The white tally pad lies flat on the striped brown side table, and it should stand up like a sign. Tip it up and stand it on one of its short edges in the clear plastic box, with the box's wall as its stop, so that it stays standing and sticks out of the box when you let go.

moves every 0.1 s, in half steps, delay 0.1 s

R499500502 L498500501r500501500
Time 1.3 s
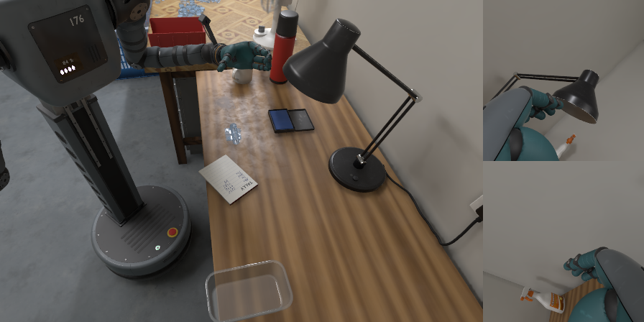C550 R425579279598491517518517403096t515488623i521606624m504606625r487607622l472604602e361628341 L504591408502483402405531493096t515512623i521394624m504394625r487393622l472396602e417621463

L499504496503502497500t500494501i500506501m500506500r500506500l500504502
L501512489510504493500t500489501i500511501m500512500r500512500l500509504
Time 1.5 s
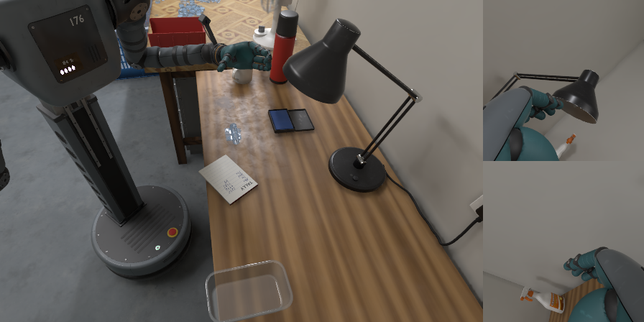C550 R425579280598492517518517403096t515488623i521606624m504606625r487607622l472604602e361628341 L504591408501483401405531493096t515512623i521395624m504394625r487394622l472396602e417621463

R498498501 L502522485519508486500t500488501i500512501m500512500r500512500
L502528479524510482500t500487500i500512500m500512500r500512500
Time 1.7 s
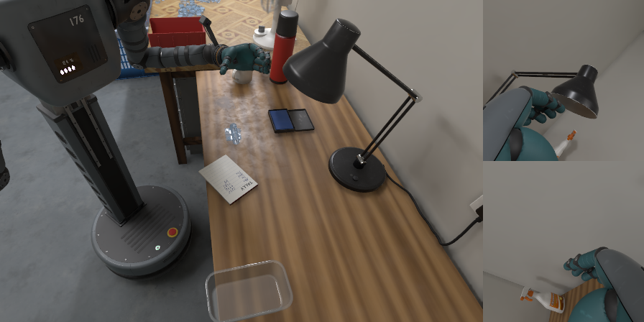C550 R425579280598492517518517403096t515488623i521606624m504606625r487607622l472604602e361628341 L504593406499488401406535497086t515504624i521403626m504402625r487402622l472402605e418621463

L503530474525512480500i500507500m500507500r500506500l501505503
L502532472527512479500t500487500i500506500r500506500l501507503
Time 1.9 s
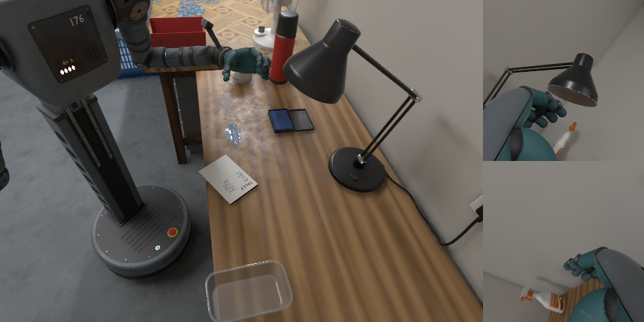C550 R425579279598492517518517403096t515488623i521606624m504606625r487607622l472604602e361628341 L504596403494498400409541505072t515496624i521410626m504409625r488409622l472404606e421622464

L502532472528512481500t500498500i500501500m500502500r500502500l500508503
L502530472528512481500t500495500i500502500m500502500r500504500
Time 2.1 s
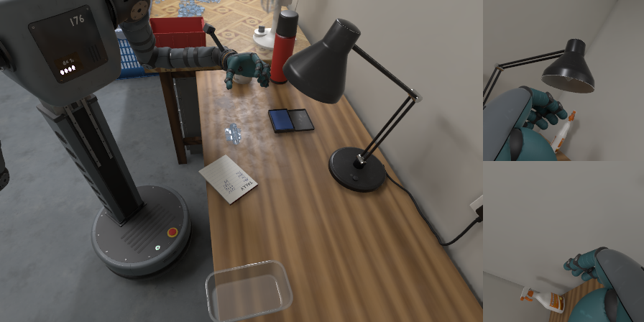C550 R425579279598492517518517403096t515488623i521606624m504606625r487607622l472604602e361628341 L504601400490509401413547513063t515490624i521413626m504411625r488412622l473409609e426622465

L502530472527510479500t501481498i500511500m500507500
L502530472527510479500t500501500i500502500m500503500
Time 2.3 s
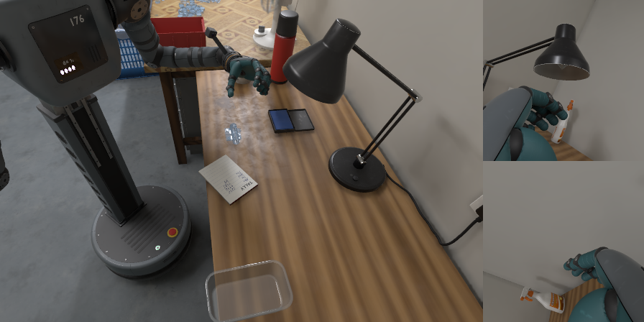C550 R425579279598492517518517403096t515488623i521606624m504606625r487607622l472604602e361628341 L505604397486520403417552523061t515489624i521414626m504413625r488413622l472413610e430621466

L500532473527512479500m500502500e538488516
L500532473527512479500
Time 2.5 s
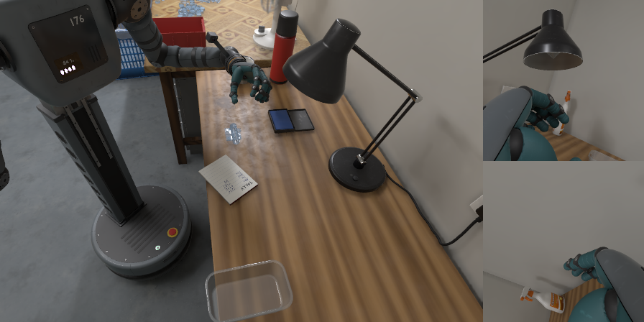C550 R425579279598492517518517403096t515488623i521606624m504606625r487607622l472604602e361628341 L505608394484531406423555532051t515483624i521418626m504416625r488415622l472413610e433621467

L502530470528510481500t500504500
L502530470528510481500t500501500
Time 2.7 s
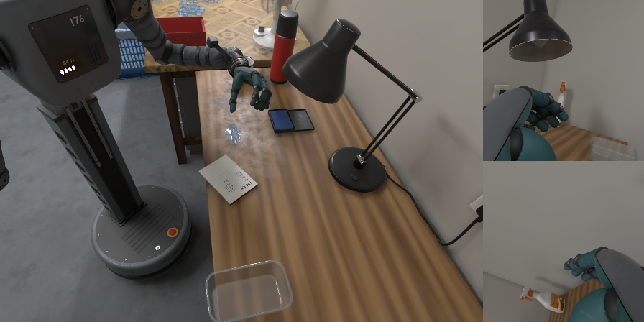C550 R425579279598492517518517403096t515488623i521606624m504606625r487607622l472604602e361628341 L505613391483542411429557541060t515490624i521416626m504416625r488415622l472413610e438619469

L502530470527512479500
L500530471527512479500
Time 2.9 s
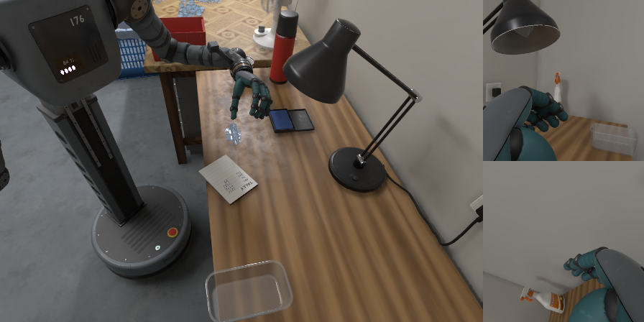C550 R425579279598492517518517403096t515488623i521606624m504606625r487607622l472604602e361628341 L505616387482553417435557550060t515490624i521416626m504416625r488415622l472413610e442618470

L499532469527510479500
L499532469525510480500
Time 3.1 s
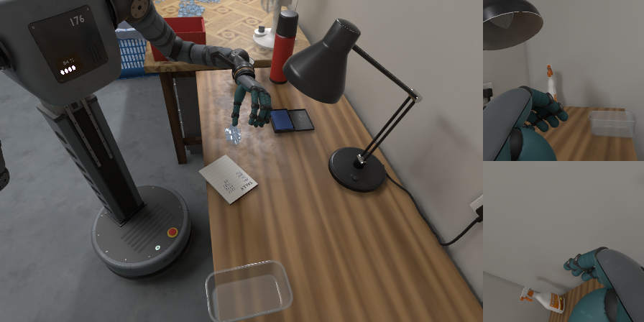C550 R425579279598492517518517403096t515488623i521606624m504606625r487607622l472604602e361628341 L506620384483563424442556559060t515491624i521416626m504416625r488415622l472413610e446617470

L499530469526512482500
L500530471528512481500
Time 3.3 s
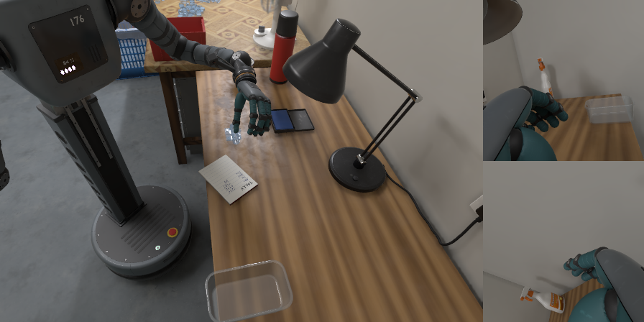C550 R425579279598492517518517403096t515488623i521606624m504606625r487607622l472604602e361628341 L506624381485571431449554567060t515491624i521416626m504416625r488415622l472413610e450616470

L500532471527510479500
L499532469527510479500
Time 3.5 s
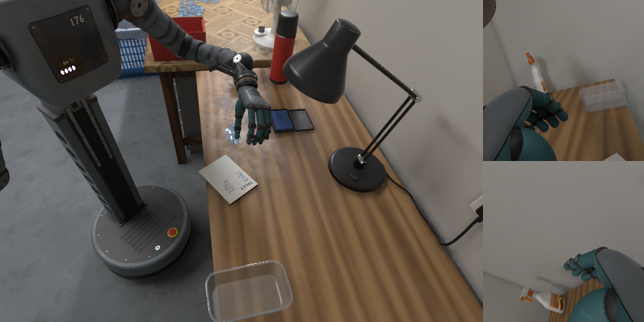C550 R425579279598492517518517403096t515488623i521606624m504606625r487607622l472604602e361628341 L506628378487579440456550575060t515491624i521416626m504416625r488415622l472413610e455614469

L499532469527512479500
L499532469525512480500
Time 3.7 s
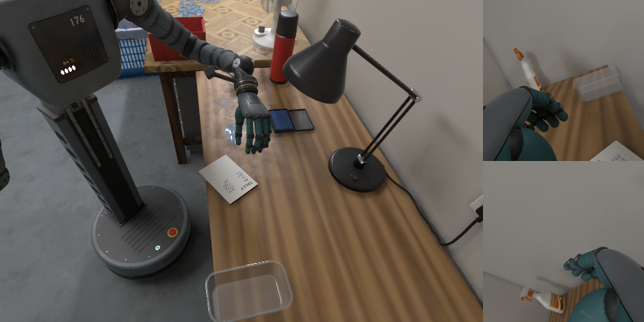C550 R425579279598492517518517403096t515488623i521606624m504606625r487607622l472604602e361628341 L506632374491586449463544582060t515491624i521416626m504416625r488415622l472413610e459613468

L497532470525512480500
L497532470527510479500
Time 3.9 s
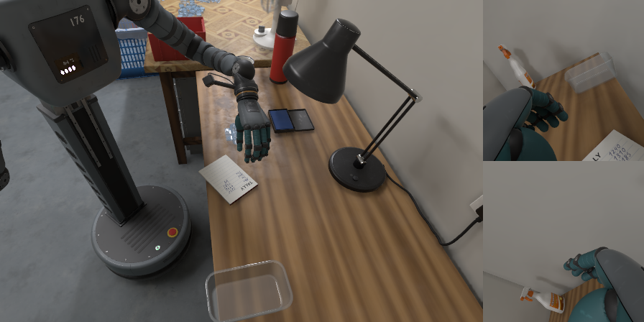C550 R425579279598492517518517403096t515488623i521606624m504606625r487607622l472604602e361628341 L507636371496591458470539587060t515491624i521416626m504416625r488415622l472413610e463613465

L498528473524508482500
L500522479517508487500
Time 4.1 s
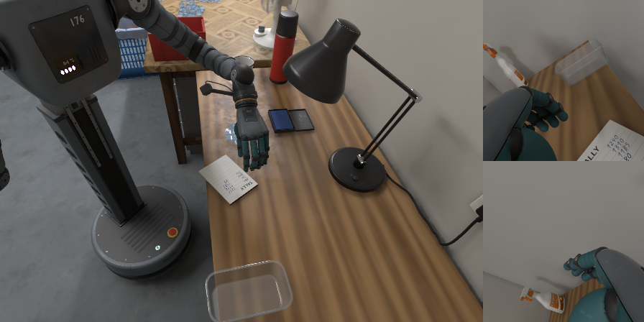C550 R425579279598492517518517403096t515488623i521606624m504606625r487607622l472604602e361628341 L507640368501595468476531592060t515491624i521416626m504416625r488415622l472413610e467613462

L499514488510506491500
hold
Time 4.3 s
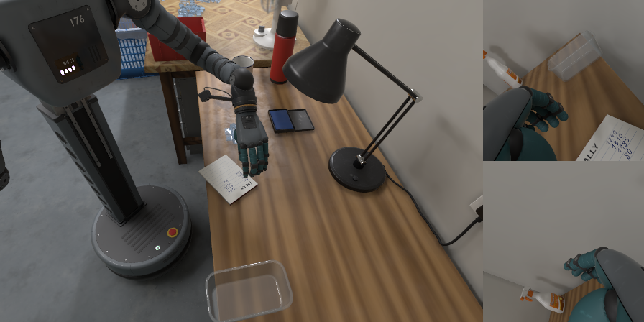C550 R425579279598492517518517403096t515488623i521606624m504606625r487607622l472604602e361628341 L507643366504596474480527594060t515491624i521416626m504416625r488415622l472413610e469613458

hold
L498500501500500500500
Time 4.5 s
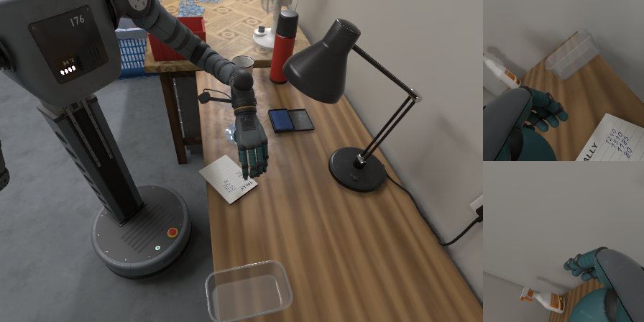C550 R425579279598492517518517403096t515488623i521606624m504606625r487607622l472604602e361628341 L507643366505597475481526595060t515491624i521416626m504416625r488415622l472413610e469613457

hold
hold
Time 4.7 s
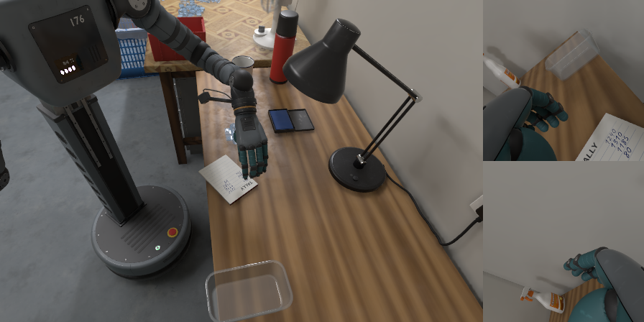C550 R425579279598492517518517403096t515488623i521606624m504606625r487607622l472604602e361628341 L507643366505597475481526595060t515491624i521416626m504416625r488415622l472413610e469614457

L507510504
L520528511
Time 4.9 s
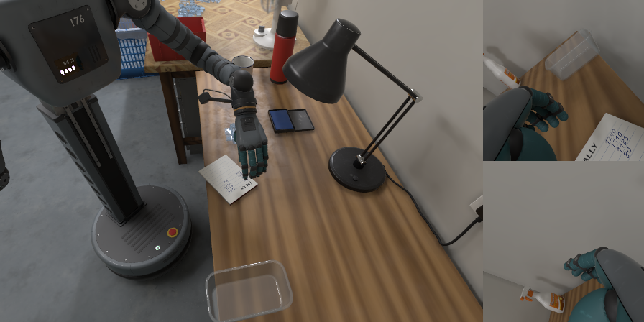C550 R425579279598492517518517403096t515488623i521606624m504606625r487607622l472604602e361628341 L507643366505597475481526595060t515491624i521416626m504416625r488415622l472413610e469614457

L524544512
L521550508
